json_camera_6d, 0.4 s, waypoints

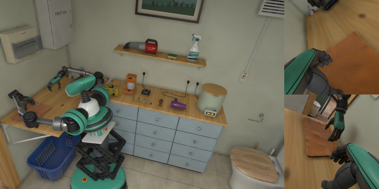R -845 -49 1841, -17 87 47, -74 20 -64, 57, tips 15 11 125, 21 83 125, 4 83 125, -13 84 121, -28 86 109. L -1019 113 1719, -10 84 52, -21 50 -84, 76, tips 14 -2 125, 21 -93 125, 4 -92 125, -12 -93 121, -28 -94 108. Base. Camera 2011, 10 -85 -52
{"right": {"position": [-0.845, -0.049, 1.841], "rotation": [0.648, 0.455, -0.611, -0.744, 0.202, -0.637], "gripper": 0.057, "thumb": [0.015, 0.011, 0.125], "index": [0.021, 0.083, 0.125], "middle": [0.004, 0.083, 0.125], "ring": [-0.013, 0.084, 0.121], "little": [-0.028, 0.086, 0.109]}, "left": {"position": [-1.019, 0.113, 1.719], "rotation": [0.973, 0.196, -0.123, -0.206, 0.498, -0.842], "gripper": 0.076, "thumb": [0.014, -0.002, 0.125], "index": [0.021, -0.093, 0.125], "middle": [0.004, -0.092, 0.125], "ring": [-0.012, -0.093, 0.121], "little": [-0.028, -0.094, 0.108]}, "base": [0.000, 0.000, 0.000]}

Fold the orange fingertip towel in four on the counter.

{"right": {"position": [-0.879, 0.002, 1.792], "rotation": [0.762, 0.399, -0.510, -0.631, 0.285, -0.721], "gripper": 0.067, "thumb": [0.015, 0.005, 0.125], "index": [0.021, 0.087, 0.125], "middle": [0.004, 0.088, 0.125], "ring": [-0.013, 0.088, 0.122], "little": [-0.028, 0.091, 0.109]}, "left": {"position": [-1.056, 0.106, 1.723], "rotation": [0.983, 0.170, -0.070, -0.148, 0.503, -0.851], "gripper": 0.076, "thumb": [0.015, -0.001, 0.125], "index": [0.021, -0.093, 0.125], "middle": [0.004, -0.093, 0.125], "ring": [-0.012, -0.093, 0.121], "little": [-0.028, -0.094, 0.108]}, "base": [0.000, 0.000, 0.000]}
